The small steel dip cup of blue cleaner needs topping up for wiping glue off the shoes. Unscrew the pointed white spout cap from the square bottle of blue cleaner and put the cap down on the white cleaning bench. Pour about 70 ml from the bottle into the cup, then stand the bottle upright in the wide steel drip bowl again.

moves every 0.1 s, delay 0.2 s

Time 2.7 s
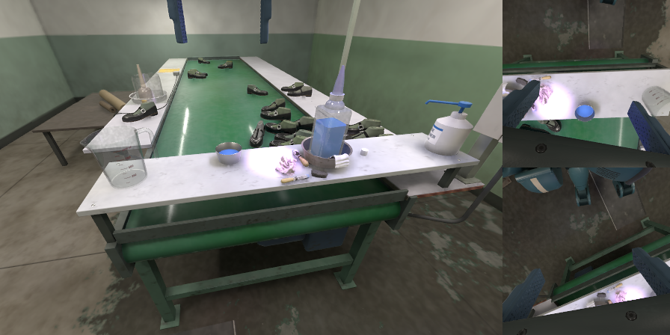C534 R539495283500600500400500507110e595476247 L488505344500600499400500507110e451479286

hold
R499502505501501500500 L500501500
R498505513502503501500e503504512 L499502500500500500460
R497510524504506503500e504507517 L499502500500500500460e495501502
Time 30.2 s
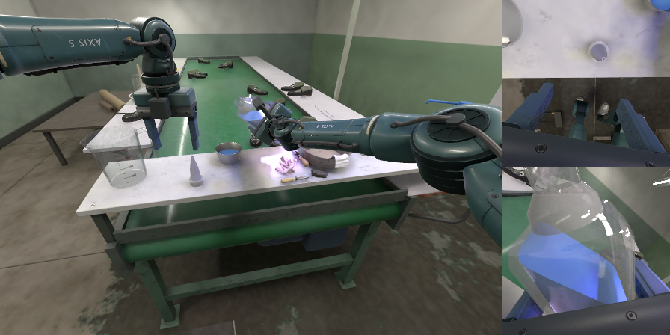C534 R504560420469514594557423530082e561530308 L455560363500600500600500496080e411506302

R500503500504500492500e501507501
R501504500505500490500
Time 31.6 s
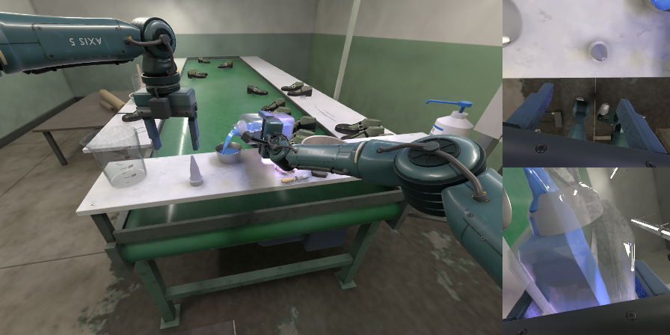C534 R505568420473504596512401507082e560539309 L455559363500600500600500496080e411505302

hold
hold
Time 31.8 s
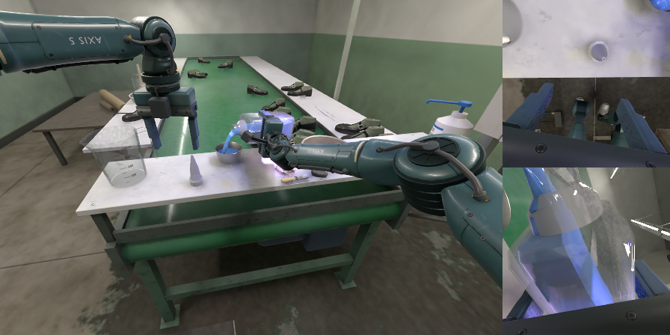C534 R505568420474504596511401507082e560539310 L455559363500600500600500496080e411505302

R501498499501500499500
hold
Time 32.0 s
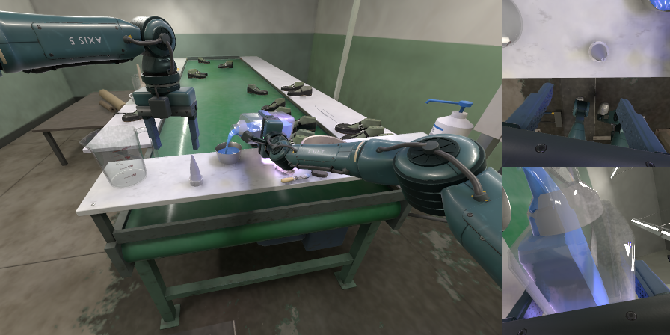C534 R505568420474504596511401507082e560539309 L455559363500600500600500496080e411505302

R501498500501500499500
hold
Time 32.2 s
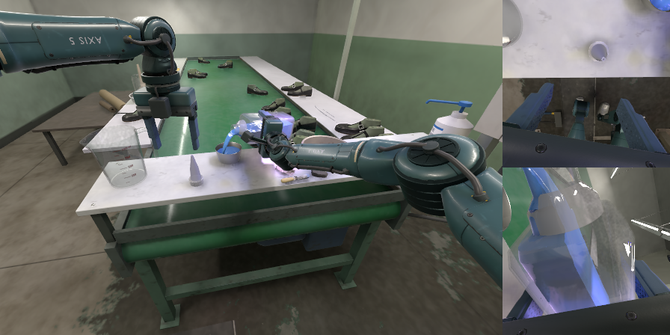C534 R505568420474504596511401507082e560539310 L455559363500600500600500496080e411505302

R499499500
hold
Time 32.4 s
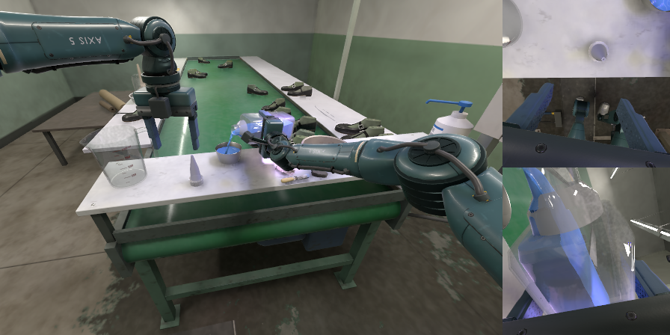C534 R505568420474503596510401506082e560539309 L455559363500600500600500496080e411505302

hold
R498493498496500509500
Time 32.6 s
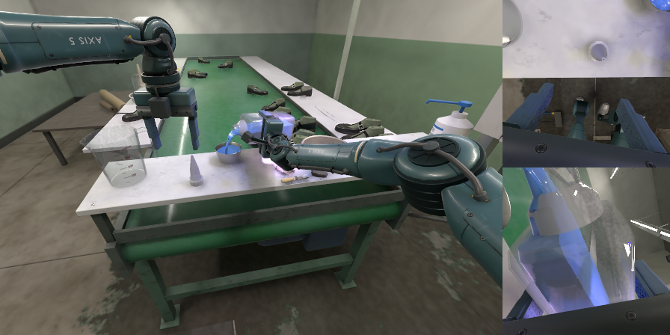C534 R505568420474503596510401506082e560539310 L455559363500600500600500496080e411505302

R496488497491500518500
R491484495489500522500
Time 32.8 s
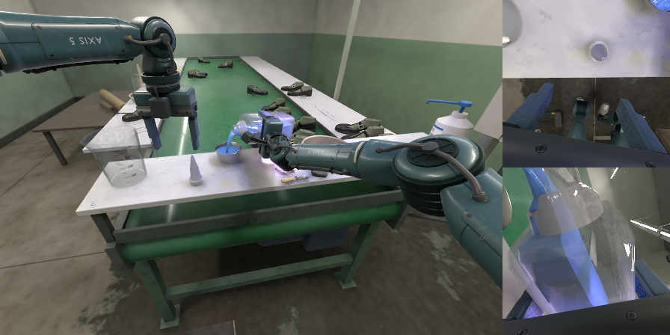C534 R505568420474503596510401506082e559539310 L455559363500600500600500496080e411505302

R487485493489500522500
R487485493490501522500
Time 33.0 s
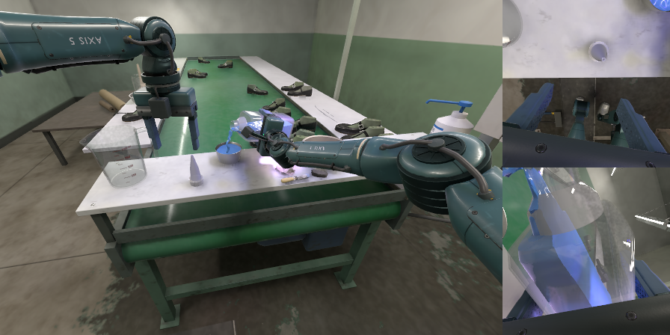C534 R504566420473506596523403513082e561538309 L455559363500600500600500496080e411505302

R490485494490500522500
R492486494490500522500
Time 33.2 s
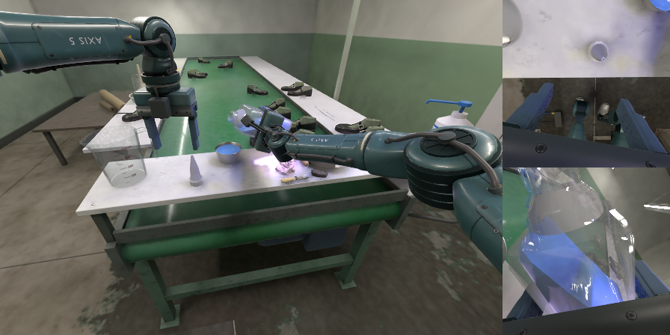C534 R502564418472510595538410521082e561536309 L455559363500600500600500496080e411505302

R496487494489501522500
R504489494489501522500
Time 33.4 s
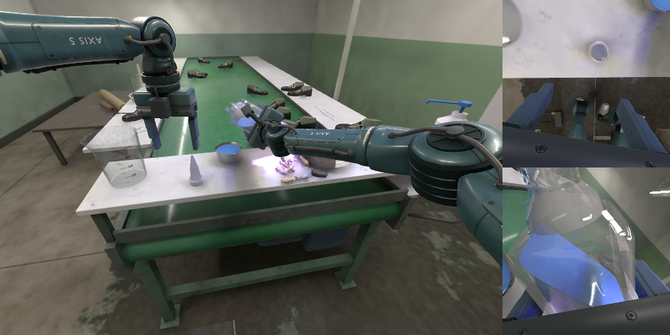C534 R499561417470513595552419528082e562534309 L455559363500600500600500496080e411505302

R515489495490502522500
R532490499490503522500
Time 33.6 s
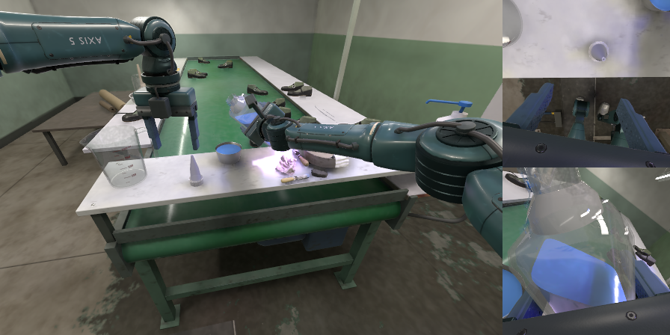C534 R498559416468516593565432534082e563533309 L455559363500600500600500496080e411505302

R543490502490503522500
R553490506491503522500
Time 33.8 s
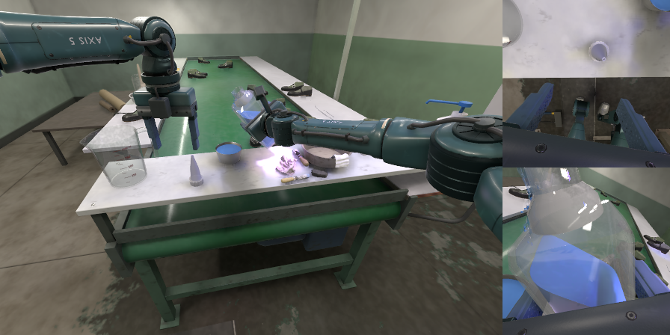C534 R501557415467518592575446538082e568532308 L455559363500600500600500496080e411505302

R555490506491503521500
R556490504492504520500
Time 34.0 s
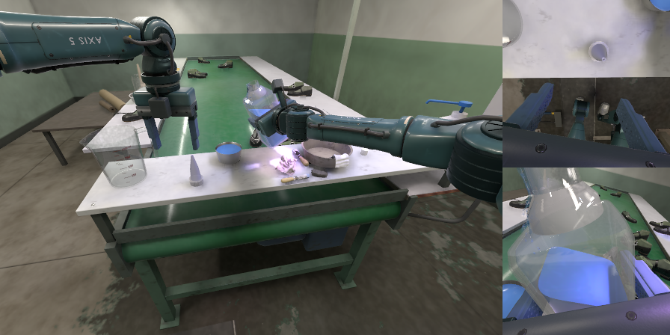C534 R507556415466520592582458540082e575532307 L455559363500600500600500496080e411505302

R555490500493505518500
R555493497496505512500
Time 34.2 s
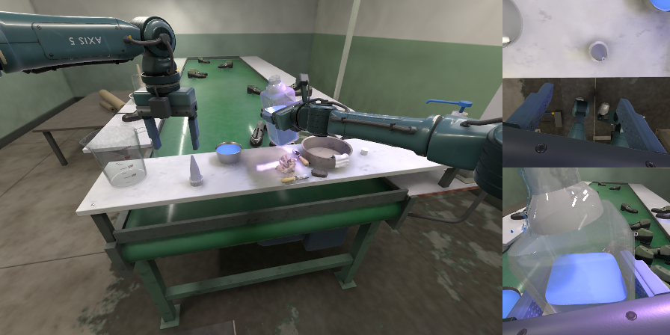C534 R521554417464521591589479540082e582531305 L455559363500600500600500496080e411505302

R555494495498505506500
R549496495500504502500
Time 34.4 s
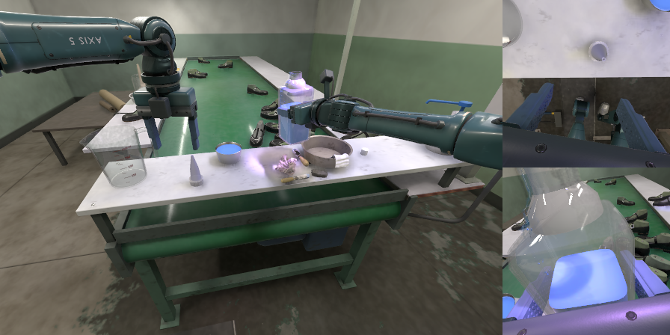C534 R532552417464521591592494538082e588530302 L455559363500600500600500496080e411505302

R540496496500503500500
R529498497500503499500
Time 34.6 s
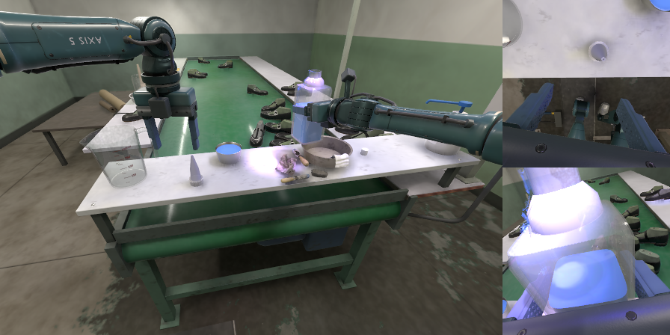C534 R544551416466521592594499534082e594528298 L455559363500600500600500496080e411505302

R520497498
R510498499
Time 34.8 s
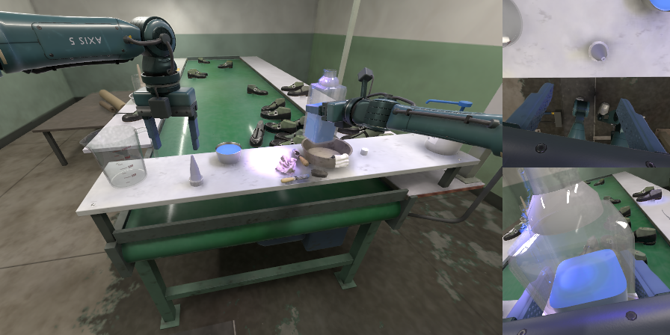C534 R551551415468521592594500533082e598527296 L455559363500600500600500496080e411505302

hold
hold
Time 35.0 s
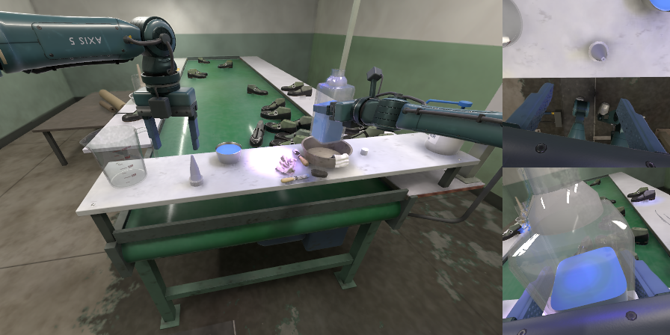C534 R557550415470522593595499531082e600527294 L455559363500600500600500496080e411505302

R499498499
R500499499500500501500
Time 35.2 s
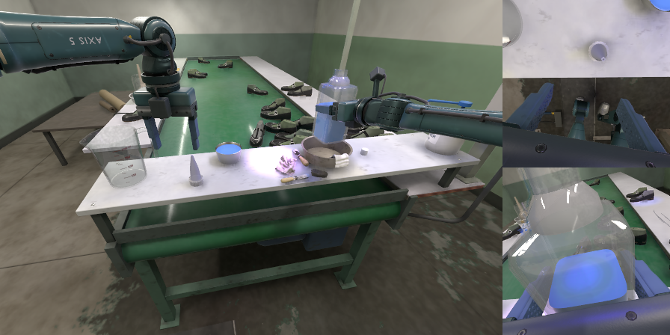C534 R558550415470522593595499531082e600526294 L455559363500600500600500496080e411505302

R500505499
R500512499
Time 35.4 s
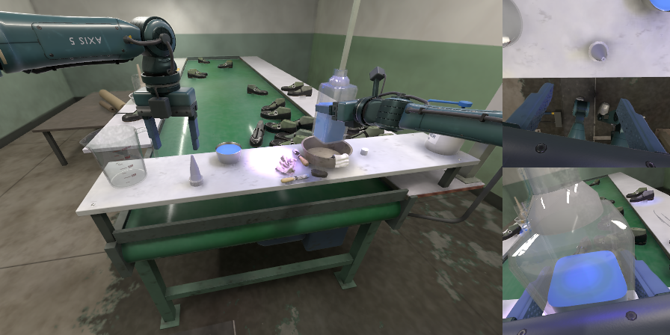C534 R558550415470522593595499531082e600526294 L455559363500600500600500496080e411505302

R500521499
R500526499
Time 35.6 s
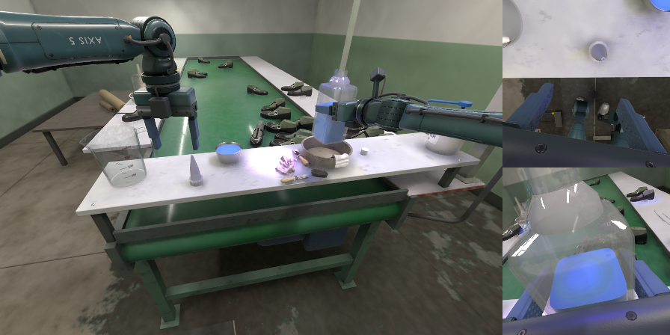C534 R558551415470522593595500531082e601527294 L455559363500600500600500496080e411505302

R500525499
R501520499
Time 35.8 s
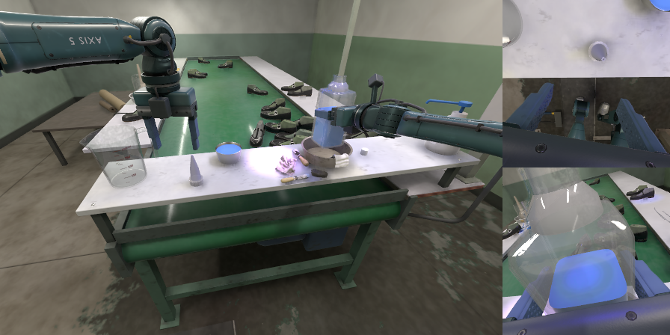C534 R558555415470521593595500531082e601531294 L455559363500600500600500496080e411505302

R501513499
R500509499
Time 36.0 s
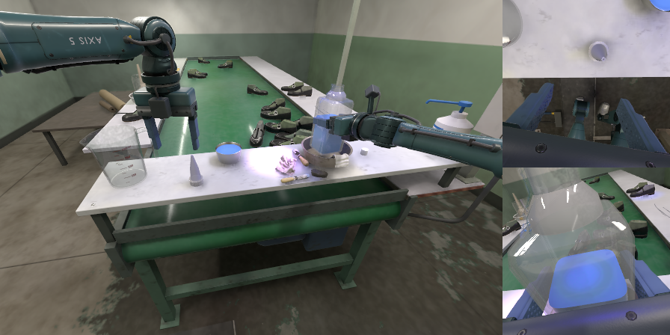C534 R558561415470522593595500531082e602537294 L455559363500600500600500496080e411505302

hold
hold
